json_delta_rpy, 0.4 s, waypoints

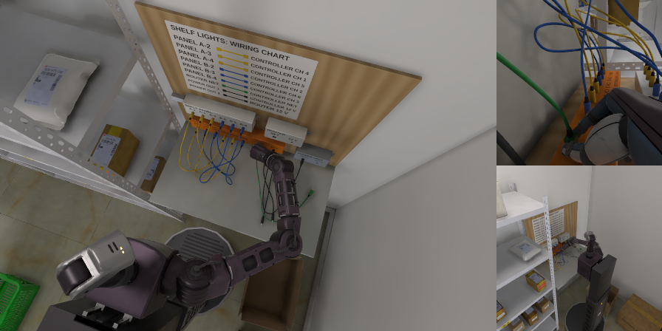R 592 -190 950, 66 10 -75, -11 99 4, 2, tips 15 29 105, 13 49 106, 6 38 53, -9 36 47, -19 35 43. Base. Camera 170 -274 1977, 31 10 -94, 32 -95 1

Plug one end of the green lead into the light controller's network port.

{"arm": {"position": {"x": 8.2, "y": 0.6, "z": -2.0}, "rotation": {"roll": -0.3, "pitch": -0.2, "yaw": -2.0}, "grip": 0.00, "thumb": {"thumb_x": 1.4, "thumb_y": 27.7, "thumb_z": -12.9}, "index": {"index_x": 6.0, "index_y": -27.9, "index_z": -14.0}, "middle": {"middle_x": 0.0, "middle_y": 0.0, "middle_z": -0.1}, "ring": {"ring_x": -0.3, "ring_y": -0.8, "ring_z": 0.2}, "little": {"little_x": 0.5, "little_y": 0.0, "little_z": 0.9}}, "base": {"forward": 0.4, "left": 0.0, "turn_left": 0.1}}
